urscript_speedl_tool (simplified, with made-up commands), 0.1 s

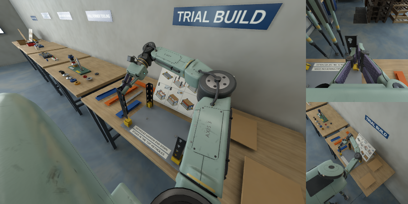R -139 270 399, -52 51 -68, -79 1 61, 2. Base. Head 37 40. Camera 502, 0 65 76, 100 0 0

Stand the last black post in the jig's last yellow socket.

speedl(in_tool([-0.030, 0.004, 0.014, -0.01, 0.05, -0.01]), a=5)
rq_move(255)
set_base([0.000, 0.000, 0.00])
set_head([0.00, 0.00])
